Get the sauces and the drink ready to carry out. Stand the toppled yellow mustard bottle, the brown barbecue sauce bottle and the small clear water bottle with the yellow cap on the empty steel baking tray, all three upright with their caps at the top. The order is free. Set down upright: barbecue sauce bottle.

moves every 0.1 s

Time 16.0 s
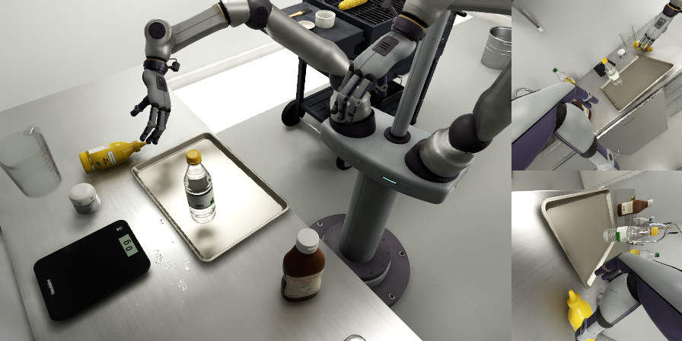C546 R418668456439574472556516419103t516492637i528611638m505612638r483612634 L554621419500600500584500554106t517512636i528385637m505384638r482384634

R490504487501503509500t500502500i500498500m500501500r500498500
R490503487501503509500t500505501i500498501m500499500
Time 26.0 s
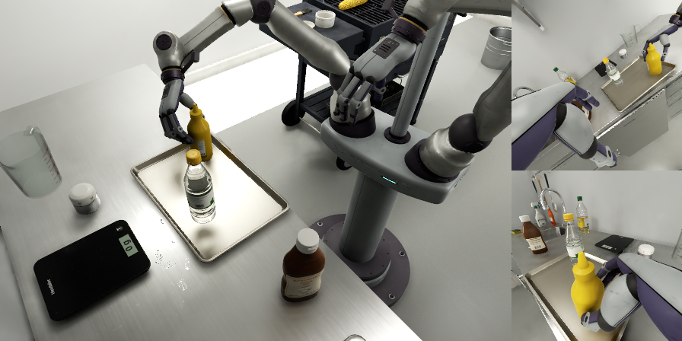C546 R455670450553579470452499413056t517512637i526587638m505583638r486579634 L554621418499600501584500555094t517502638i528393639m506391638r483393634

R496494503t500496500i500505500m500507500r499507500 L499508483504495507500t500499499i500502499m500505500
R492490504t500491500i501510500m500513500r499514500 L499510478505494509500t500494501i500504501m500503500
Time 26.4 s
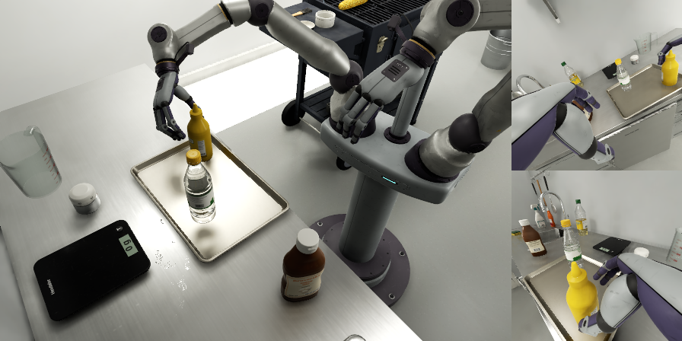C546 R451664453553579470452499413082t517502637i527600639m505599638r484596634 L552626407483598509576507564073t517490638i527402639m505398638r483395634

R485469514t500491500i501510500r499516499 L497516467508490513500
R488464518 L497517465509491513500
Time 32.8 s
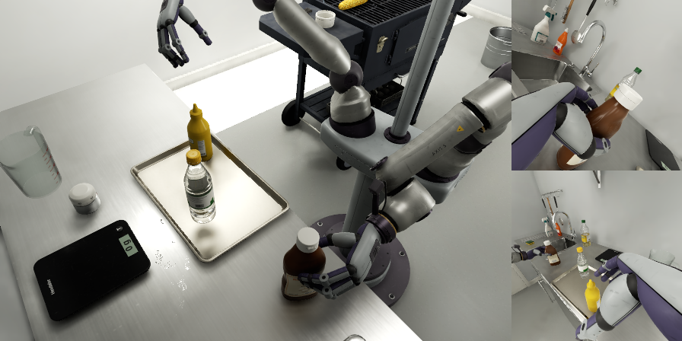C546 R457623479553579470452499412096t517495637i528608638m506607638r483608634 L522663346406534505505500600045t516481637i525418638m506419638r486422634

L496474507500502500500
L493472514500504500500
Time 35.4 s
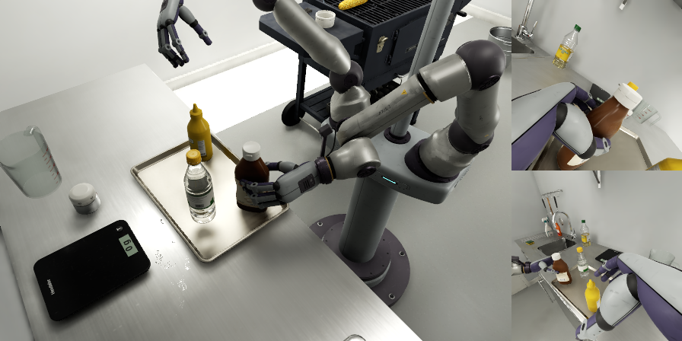C546 R457623479553579470452499412096t517495637i528608638m505607638r483608634 L496663403417533545548500588046t517481637i525418638m506419638r486423634

L500505500
hold
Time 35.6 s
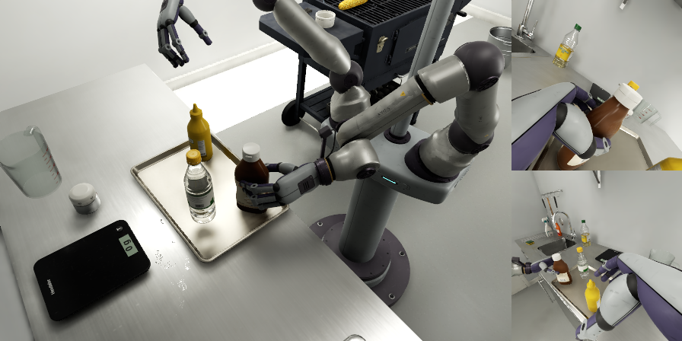C546 R457623479553579470452499412096t517495637i528608638m505607638r483608634 L496664403417533545548500588046t517481637i525418638m506420638r486423634

hold
Lt501477495i499514497m500507498r500504499
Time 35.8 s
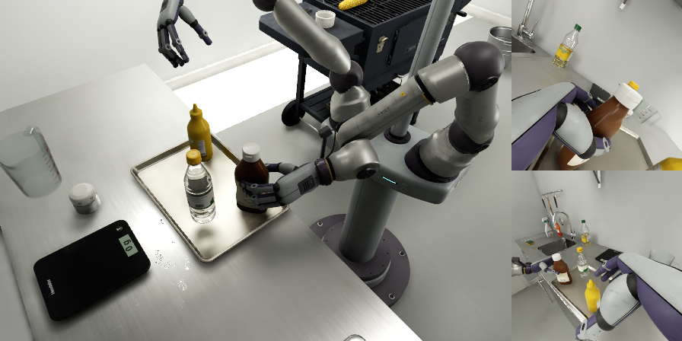C546 R457623479553579470452499412096t517495637i528608638m505607638r483608634 L496664403417533545548500588046t517481637i525418638m506420638r486423634

Lt500492499i500505499m500502499r500501500
L501500500t500501500i500499500m500499500r500499500
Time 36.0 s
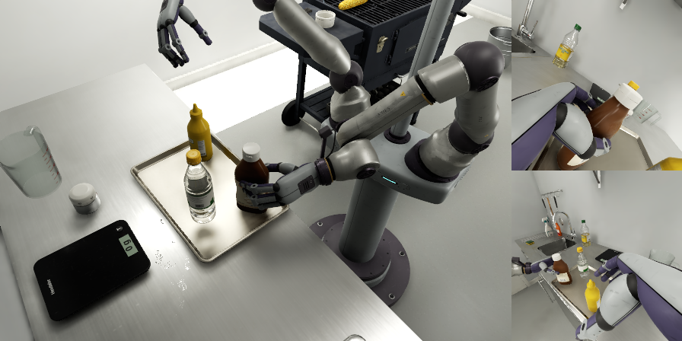C546 R457623479553579470452499412096t517495637i528608638m506607638r483608634 L496664403417533545548500588047t517482637i525417638m505419638r486422634

Lt500501500i500499500m500499500r500498500
L501500499t500501500i500498500m500498500r500498500
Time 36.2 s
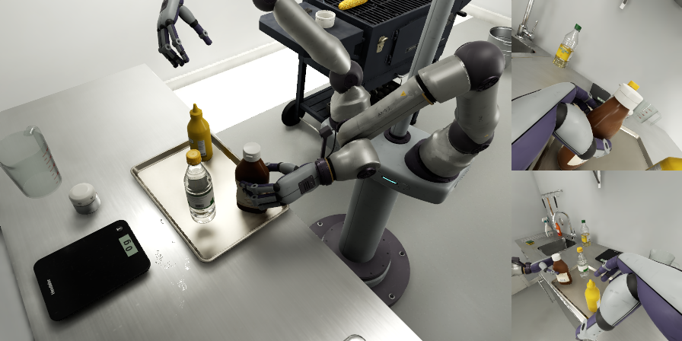C546 R457623479553579470452499412096t517495637i528608638m505607638r483608634 L496664403417533545548500588050t517483637i525416638m506418638r486421634

L502499499t500501500i500498500m500497500r500497500
L507498496t500504500i500495500m500494500r499493500
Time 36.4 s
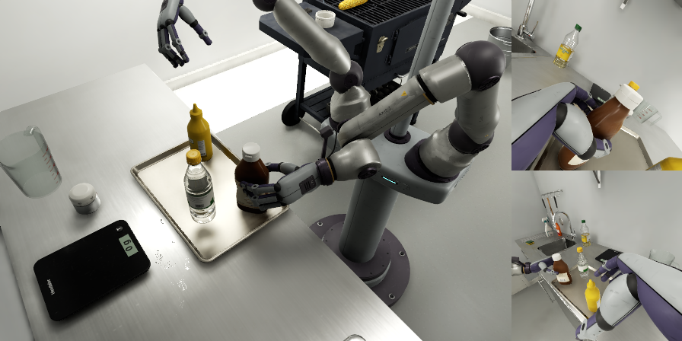C546 R457623479553579470452499412096t517495637i528608638m505607638r483608634 L497664402417533545548500588052t517484637i526415638m506416638r486419634

L512497494t500510500i501491500m500489500r499486500
L518493490t499515500i501487500m500486500r499484500
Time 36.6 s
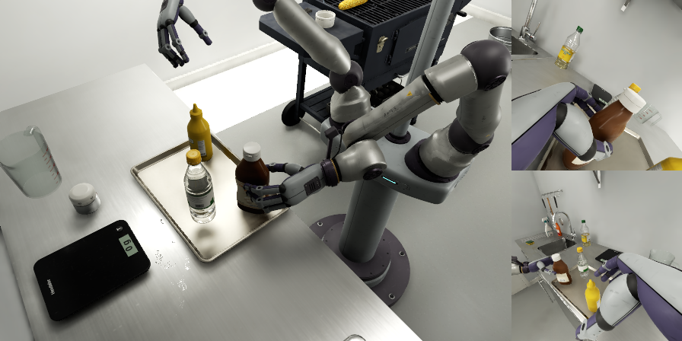C546 R457623479553579470452499412096t517495637i528608638m505607638r483608634 L500663401417533545548500588065t517490637i526408638m505409638r485410634

L523490487t499515500i501484500m500484500r498482500
R500500500 L528487485t500515500i502484500m500483500r499484499
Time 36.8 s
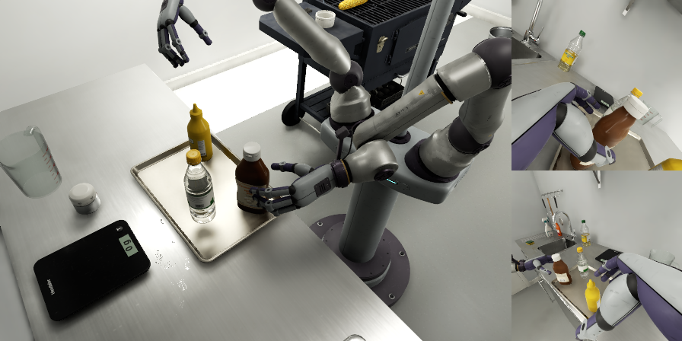C546 R457623479553579469452499412096t517495637i528608638m505607638r483608634 L504661398417533545548500588081t516498637i527401639m506401638r484402634

L531484484t500514499i501488500m500483500r498483500
L529480485r499488500
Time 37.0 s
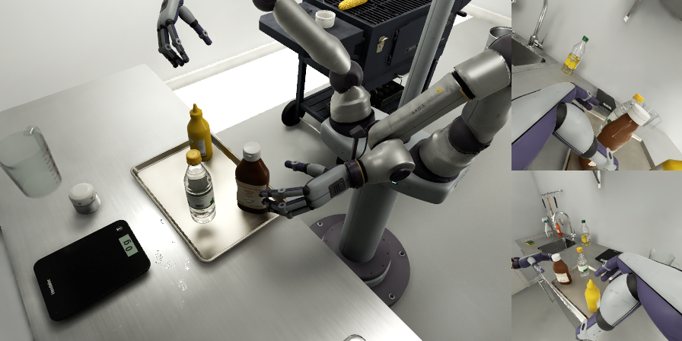C546 R457623480553579469452499412096t517495637i528608638m505607638r483608634 L511658395417533545548500588101t517508637i528391639m505390638r483391634

L524478487i501494499
L519479489
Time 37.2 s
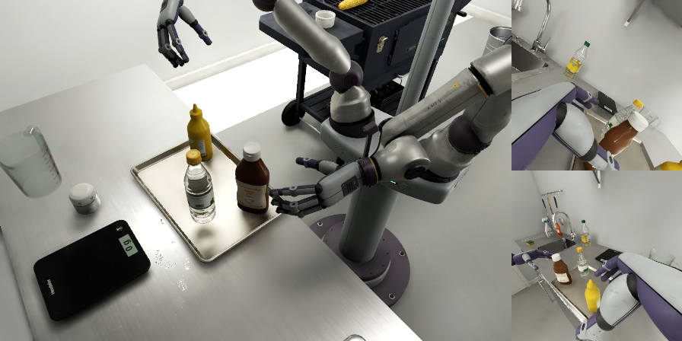C546 R457623480553579469452499412096t517495637i528608638m506607638r483608634 L517652391417533545548500588106t517512635i528387638m505384638r482384634

L515481492t500501500
L512485494
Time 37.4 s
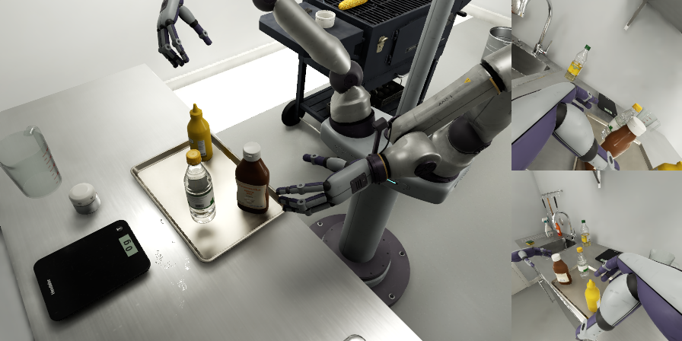C546 R457623480553579469452499412096t517495637i528608638m506607638r483608634 L520649390417533545548500588106t517512635i528385637m506384638r482384634

L508488496
L504493498
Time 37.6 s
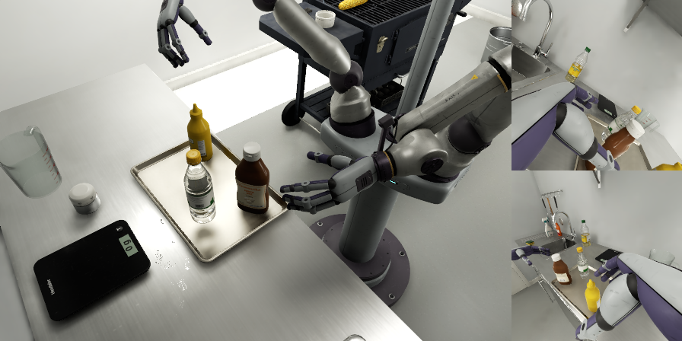C546 R457623480553579469452499412096t517495637i528608638m505607638r483608634 L522646389417533545548500588106t516513636i528385637m505384638r482384634

L501497499
hold
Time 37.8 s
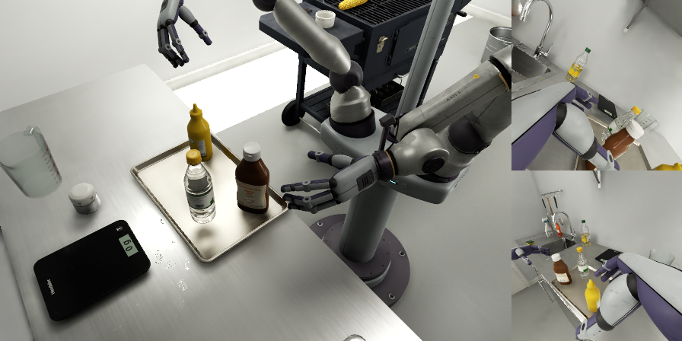C546 R457623480553579470452499412096t517495637i528608638m506607638r483608634 L522646389417533546548500588106t516513636i528385637m505384638r482384634

hold
hold
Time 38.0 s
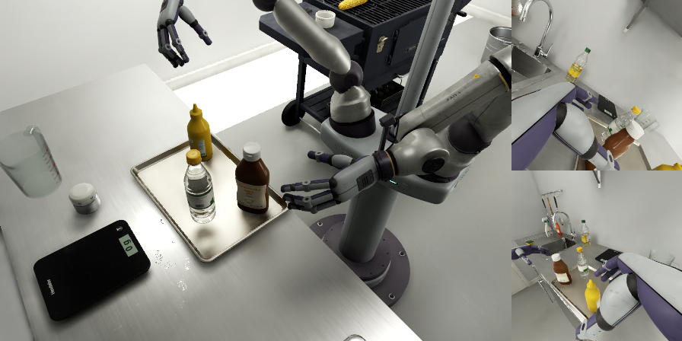C546 R457623480553579470452499412096t517495637i528608638m506607638r483608634 L522645389417533545548500588106t516513636i528385637m505384638r482384634

hold
hold
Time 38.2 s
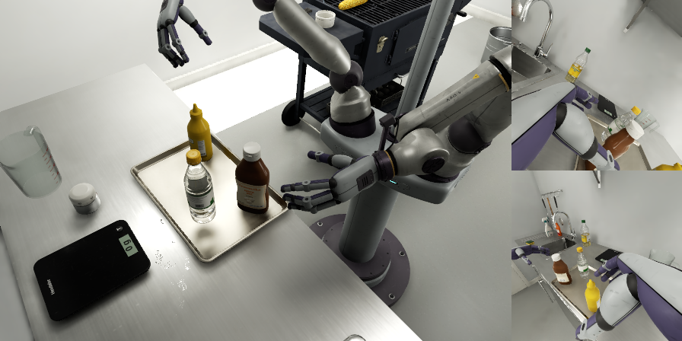C546 R457623480553579470452499412096t517495637i528608638m506607638r483608634 L522645389417533545548500588106t516513636i528385637m505384638r482384634

hold
hold
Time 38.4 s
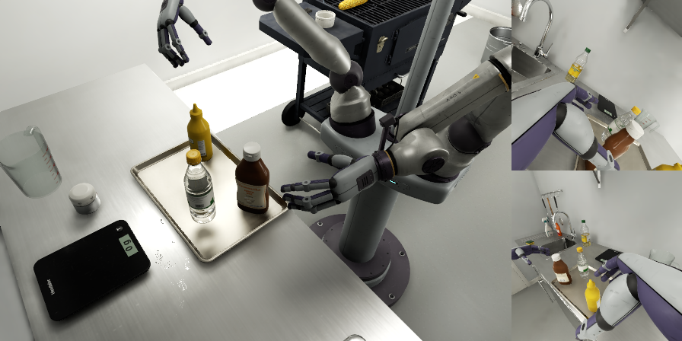C546 R457623480553579470452499412096t517495637i528608638m506607638r483608634 L522645389417533546548500588106t516513636i528385637m505384638r482384634

hold
hold
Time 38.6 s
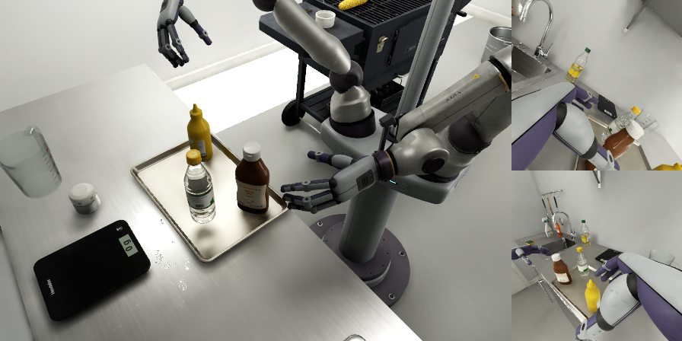C546 R457623480553579470452499412096t517495637i528608638m506607638r483608634 L522646389417533546548500588106t516513636i528385637m506384638r482384634

hold
hold
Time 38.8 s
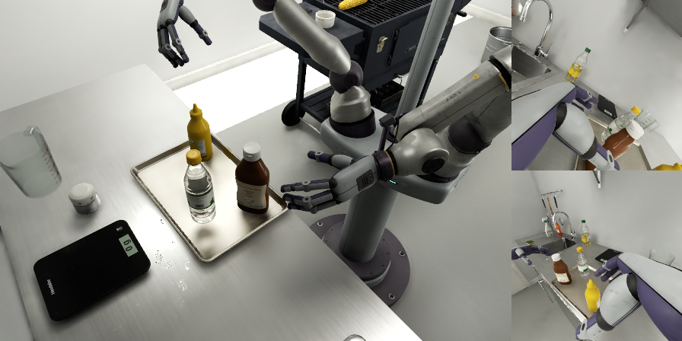C546 R457623480553579470452499412096t517495637i528608638m506607638r483608634 L522646389417533546548500588106t516513636i528385637m505384638r482384634

hold
hold
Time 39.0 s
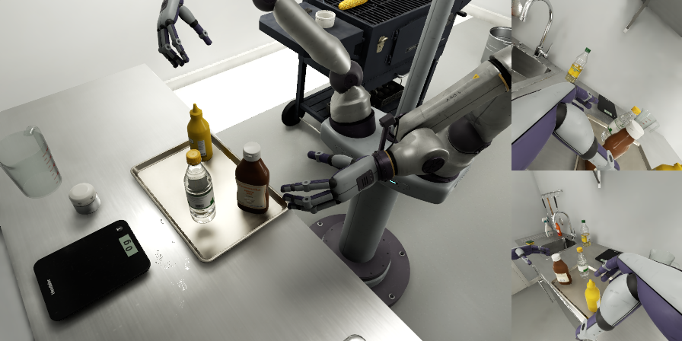C546 R457623480553579470452499412096t517495637i528608638m505607638r483608634 L522646389417533546548500588106t516513636i528385637m505384638r482384634

done
